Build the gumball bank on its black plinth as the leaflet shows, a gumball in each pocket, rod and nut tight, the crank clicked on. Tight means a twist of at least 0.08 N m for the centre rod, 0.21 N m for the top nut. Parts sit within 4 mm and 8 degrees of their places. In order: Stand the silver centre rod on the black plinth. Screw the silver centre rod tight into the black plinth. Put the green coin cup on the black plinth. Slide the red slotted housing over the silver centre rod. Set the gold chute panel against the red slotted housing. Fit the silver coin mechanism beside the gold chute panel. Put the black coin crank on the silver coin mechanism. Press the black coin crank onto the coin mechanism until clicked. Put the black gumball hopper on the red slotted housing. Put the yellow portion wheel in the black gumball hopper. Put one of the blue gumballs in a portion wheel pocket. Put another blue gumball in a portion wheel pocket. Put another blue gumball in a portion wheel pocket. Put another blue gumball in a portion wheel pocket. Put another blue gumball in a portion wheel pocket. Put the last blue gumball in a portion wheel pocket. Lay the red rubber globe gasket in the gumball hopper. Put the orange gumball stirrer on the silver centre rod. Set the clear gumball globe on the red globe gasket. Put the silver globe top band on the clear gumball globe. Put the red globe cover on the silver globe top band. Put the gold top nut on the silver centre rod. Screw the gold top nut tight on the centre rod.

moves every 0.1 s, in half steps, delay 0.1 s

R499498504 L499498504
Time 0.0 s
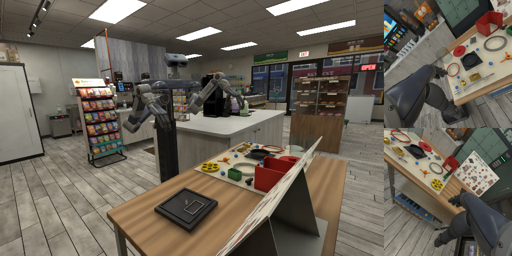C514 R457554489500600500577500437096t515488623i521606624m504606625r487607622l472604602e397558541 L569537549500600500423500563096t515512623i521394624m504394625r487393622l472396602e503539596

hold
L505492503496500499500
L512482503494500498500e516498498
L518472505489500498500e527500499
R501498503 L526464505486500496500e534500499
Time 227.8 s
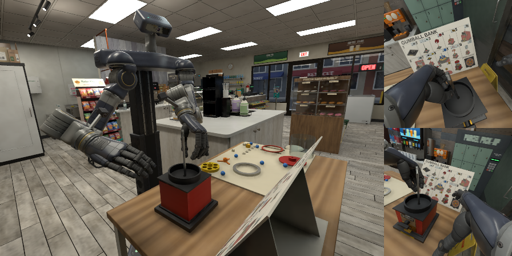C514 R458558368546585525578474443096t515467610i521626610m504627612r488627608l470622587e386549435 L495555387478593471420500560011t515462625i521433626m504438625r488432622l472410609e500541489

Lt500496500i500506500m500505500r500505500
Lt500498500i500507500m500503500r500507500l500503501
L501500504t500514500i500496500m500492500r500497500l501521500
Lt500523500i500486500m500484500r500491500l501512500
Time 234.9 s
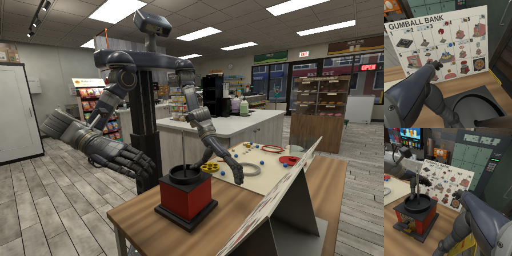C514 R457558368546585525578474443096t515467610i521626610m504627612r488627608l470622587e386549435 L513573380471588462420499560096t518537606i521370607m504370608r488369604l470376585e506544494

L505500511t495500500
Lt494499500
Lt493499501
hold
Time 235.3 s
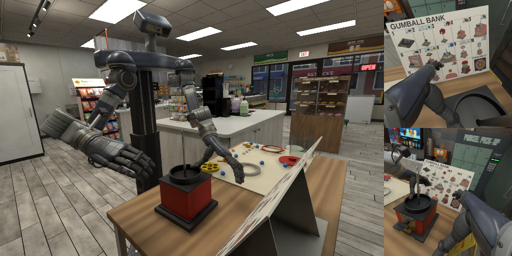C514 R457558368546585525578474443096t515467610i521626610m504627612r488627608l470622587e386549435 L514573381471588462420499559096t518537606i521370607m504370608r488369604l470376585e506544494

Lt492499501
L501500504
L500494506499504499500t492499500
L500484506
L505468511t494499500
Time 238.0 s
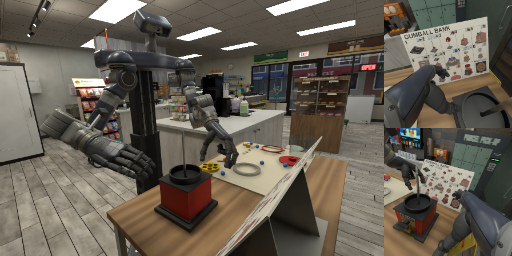C514 R458558368546585525578474443096t515467610i521626610m504627612r488627608l470622587e386549435 L517561391472588463420499560073t515496624i523409626m506406625r490460566l479461560e507549501

L508490601504496496500t500487500i500511500m500512500
L510494602506496497500t500494500i500511500m500512500e498532561
L508498601506496497500t500497500i500505500m500505500e495530564
L508504601506496497500t500498500i500504500m500505500
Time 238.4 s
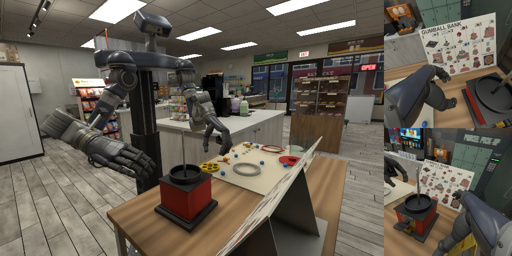C514 R458558368546585525578474443096t515467610i521626610m504627612r488627608l470622587e386549435 L519560413475590464418500557046t515483624i523423626m506422625r490460566l479461560e506557515

L508510601506496497500t500501500i500501500m500501500
L510514602506496497500t500494499i500505499m500504499r500500499l500500499
L510522599506496497500t500499500i500501500m500502500r501500500
L510532596504496496500t500493499i500504499m500504499r500500499
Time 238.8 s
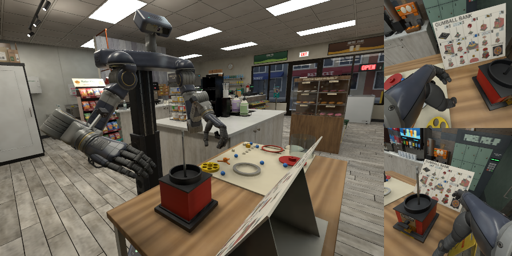C514 R458558368546585525578474443096t515467610i521626610m504627612r488627608l470622587e386549435 L521562434478592467416500554039t515480624i523427625m506425625r490460565l479461560e499563532

L508540592503496497500t500501501i500498501m500500501r500500501
L508546589504496499500i500498500
L507552585506498497500
L506552581503498497500t500501500
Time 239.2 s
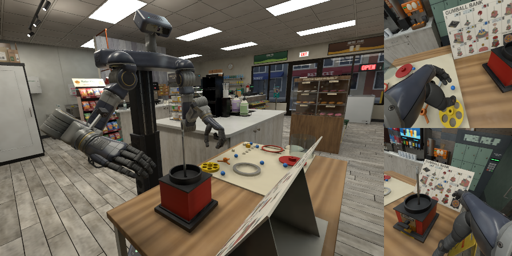C514 R458558368546585525578474443096t515467610i521626610m504627612r488627608l470622587e386549435 L522572454481593469414500552039t515480625i523426625m506426625r490460566l479461559e486563552

L506542567503496497500
L505530551
L502516528
L501506510
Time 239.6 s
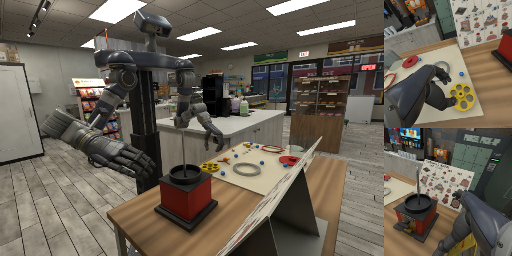C514 R457558368546585525578474443096t515467610i521626610m504627612r488627608l470622587e386549435 L523580467483594470413500550040t515481625i523426625m506426626r490460566l479461559e477560563

hold
hold
hold
hold
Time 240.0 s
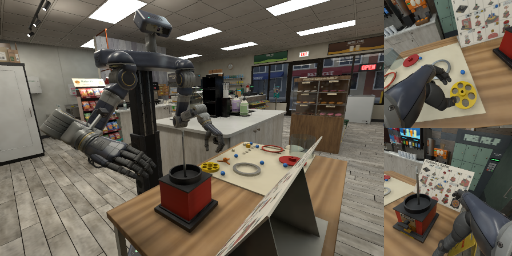C514 R458558368546585525578474443096t515467610i521626610m504627612r488627608l470622587e386549435 L524581467483594470413500550040t515481625i523426625m506426626r490460566l479461559e477560563

L492518491
L485536479501498501500
L482548473
L485554476500498500500
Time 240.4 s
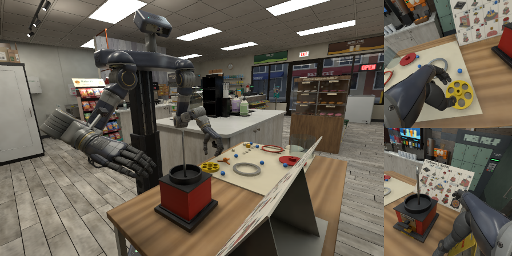C514 R458558368546585525578474443096t515467610i521626610m504627612r488627608l470622587e386549435 L521588463483594471413499549040t515481625i523426625m506426626r490460566l479461559e478560562

L490550487
L494542497
L499526501
hold
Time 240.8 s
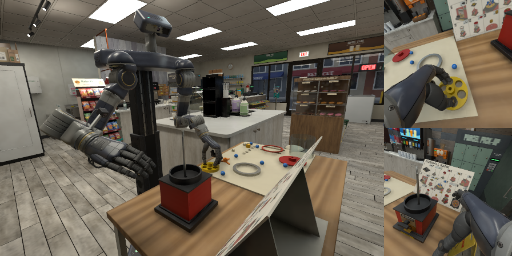C514 R458558368546585525578474443096t515467610i521626610m504627612r488627608l470622587e386549435 L520596460484594470413500549040t515481625i523426625m506426625r490460566l479461559e478560562

hold
hold
Lt500495500i500503500m500503501
Lt500494500i500504500m500504501
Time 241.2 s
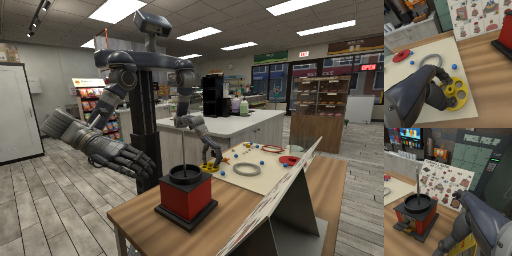C514 R458558368546585525578474443096t515467610i521626610m504627612r488627608l470622587e386549435 L520596460484594470413501549038t515480625i523426625m507427625r490460566l479461559e478560562

Li500504500
Lt500495500i500504500m500505500
Lt500496500i500504500m500505500
Lt500496500i500504500
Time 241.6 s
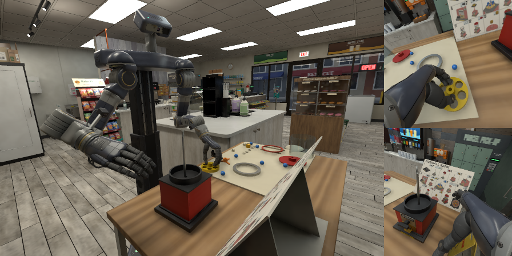C514 R458558368546585525578474443096t515467610i521626610m504627612r488627608l470622587e386549435 L520596460484594470413501549027t515473625i523432625m507432625r490460566l479461559e478560562

Lt500500499i500504500m499504500
Lt500501500i500504501m499504501
Li500504500
Li500505500m500504501
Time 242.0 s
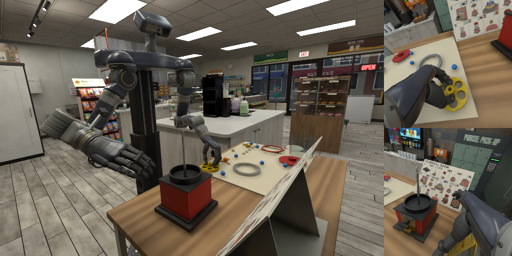C514 R458558368546585525578474443096t515467610i521626610m504627612r488627608l470622587e386549435 L520596460484594470413501549023t515474625i523437626m506435625r490460566l479461559e479560562

Li500506500m500505500
Li500505500m500505500
Li500501500m500505500
L494506506m500505500
Lm500506499
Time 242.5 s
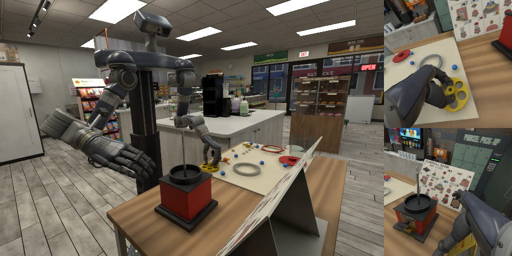C514 R458558368546585525578474443096t515467610i521626610m504627612r488627608l470622587e386549435 L520596460484594470413501549020t515474625i524440626m507438626r490460566l479461559e479560562

Li500500499m500507499
Lm499504499
Lt500492498i500505499r500500499
Lt501486497i499508499m499505498r500500497l500499498
Lt501483496i499509498m499507497l501500497
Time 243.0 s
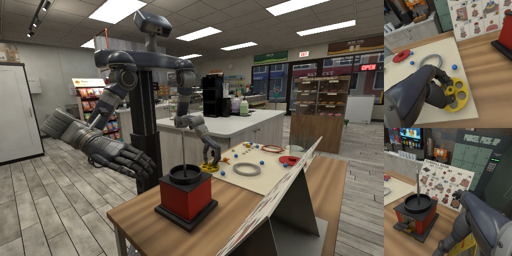C514 R458558368546585525578474443096t515467610i521626610m504627612r488627608l470622587e386549435 L520596460484594470413501549018t515473624i524441626m506440625r490460566l479461559e478560562

Lm500508497r500500497l501499497
Lm500507497r500500497l501499498
Lr500500497l500500498
Lr500500497l500500498
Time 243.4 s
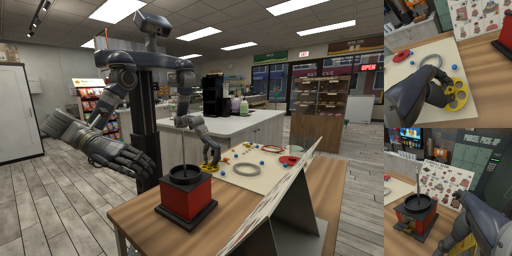C514 R458558368546585525578474443096t515467610i521626610m504627612r488627608l470622587e386549435 L520596460484594470413501549016t515472625i525442626m507440625r490460561l479460555e478560562

hold
L497502506i498508497r500499497l500499498
L497484506
L497462503
L499444499t502485496m499508497r500499498l500499498
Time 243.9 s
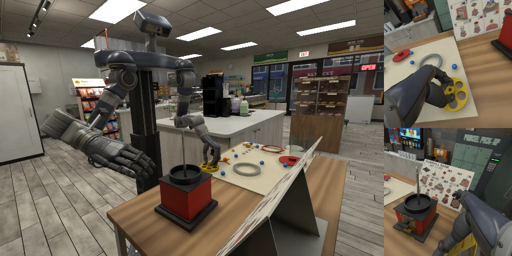C514 R458558368546585525578474443096t515467610i521626610m504627612r488627608l470622587e386549435 L520594461483594471413500549016t515472625i524442626m507440625r490459558l478459553e479561562

L497438494
L493432484499504501500
L489426474500506500500r499498499
L489418466500508500500
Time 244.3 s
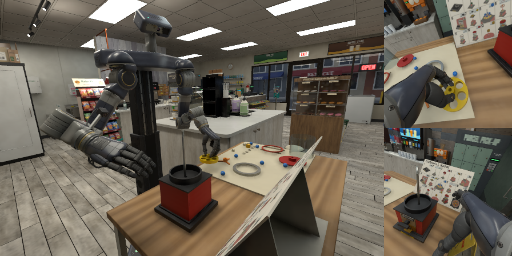C514 R458558368546585525578474443096t515467610i521626610m504627612r488627608l470622587e386549435 L518580458483594471414500550016t515472625i524442626m506440625r490458556l478458551e485563555

L487412460500510500500
L485410459500510500500
L482408459500508500500
L484408460500508500500
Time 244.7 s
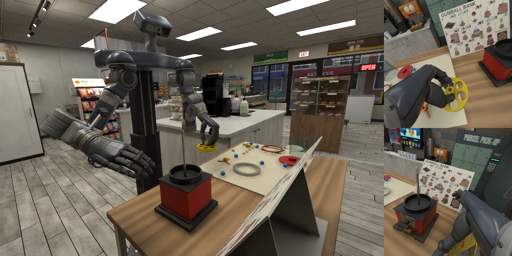C514 R458558368546585525578474443096t515467610i521626610m504627612r488627608l470622587e386549435 L515560448481594472417500556016t515472625i524442626m506441625r490457556l478458551e498563534

L484410457500510500500
L482414453499512501500
L481418449499512501500
L477424439500512500500
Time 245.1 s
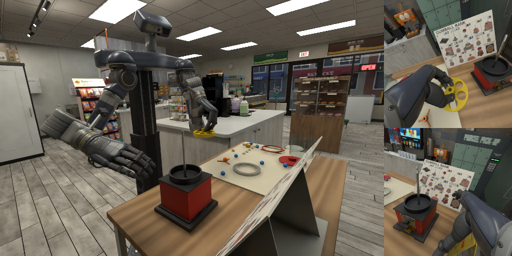C514 R458558368546585525578474443096t515467610i521626610m504627612r488627608l470622587e386549435 L511541438479594473422500562016t515472625i524442626m506441625r490457556l478458551e508555511

L474434430500514500500
L470446423500516500500
L469454419497518500500
L469460416497518500500
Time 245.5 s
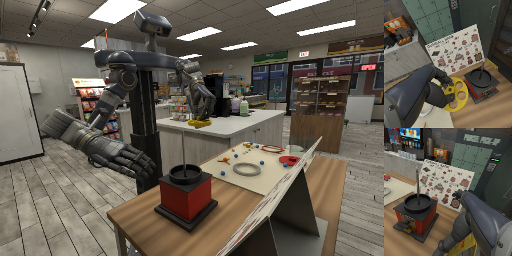C514 R458558368546585525578474443096t515467610i521626610m504627612r488627608l470622587e386549435 L505528421476594477429500571016t515472625i524442626m506441625r490457556l478458551e511542494

L467466415499518501500
L466472410497518500500
L466476410497518500500
L469482413497518500500
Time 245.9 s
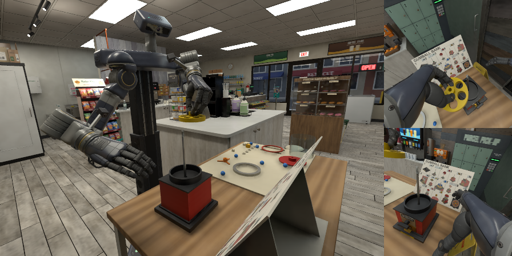C514 R458558368546585525578474443096t515467610i521626610m504627612r488627608l470622587e386549435 L498521401473594480440499580016t515472625i524442626m506440625r490457556l478458551e508529482

L472492422497516500500
L481516449497510500500
L492536477497504500500
L499530496
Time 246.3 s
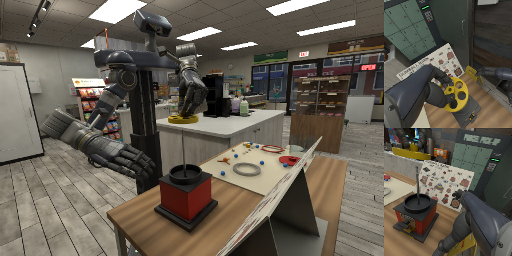C514 R457558368546585525578474443096t515467610i521626610m504627612r488627608l470622587e386549435 L492522386471594483449499586016t515472625i524442626m506440625r490457556l478458551e506524478

hold
hold
hold
hold
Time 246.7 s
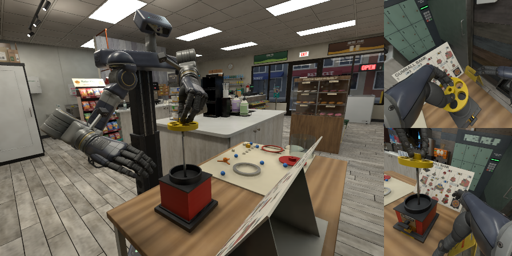C514 R458558368546585525578474443096t515467610i521626610m504627612r488627608l470622587e386549435 L493524386471594482449500586016t515472625i524442626m506440625r490457556l478458551e506525479

hold
L500500503
hold
hold
hold
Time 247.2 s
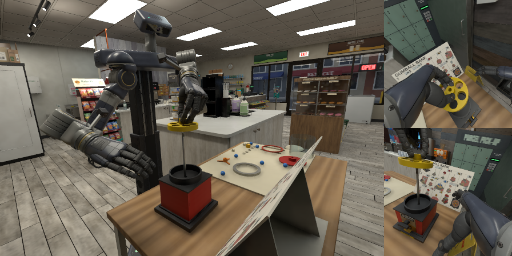C514 R458558368546585525578474443096t515467610i521626610m504627612r488627608l470622587e386549435 L493525385471594482449500586016t515472625i524442626m506440625r490457556l478458551e506525479

L498498507500498497500
L496498510500496494500
L497504508
L498510507
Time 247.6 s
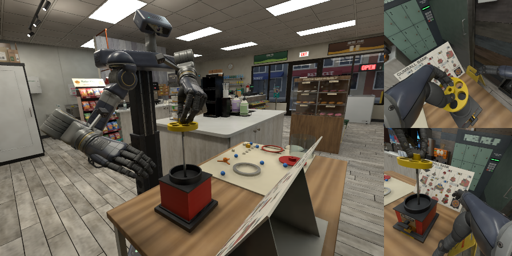C514 R458558368546585525578474443096t515467610i521626610m504627612r488627608l470622587e386549435 L492525386473595482447501585016t515472625i524442626m506440625r490457556l478458551e505526479

L501514504
L500512503
L500508503i497508497
hold
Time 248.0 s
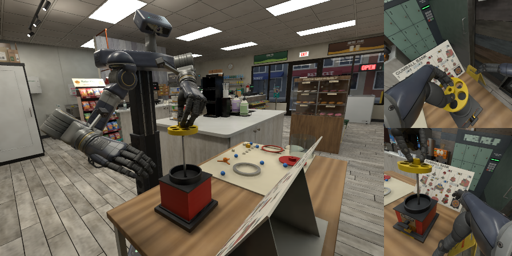C514 R458558368546585525578474443096t515467610i521626610m504627612r488627608l470622587e386549435 L492528386473595482447501585016t515472625i524442626m506441625r490457556l478458551e505527480

hold
hold
hold
L501512504500508500500
